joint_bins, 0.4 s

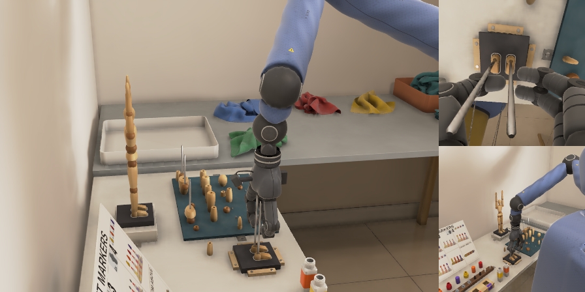R joints 115 15 -121 118 -59 10 -109, 626 17 66, 1 -1 -100, 46 -89 1, 14, tips 0 -20 159, 15 17 160, -15 16 160. Torso joints 565. Camera 471 1027 709, 23 -89 -39, -97 -26 2

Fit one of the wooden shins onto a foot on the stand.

128 129 128 130 128 127 129 34 128 125 128 128 130 128 128 130 128 128
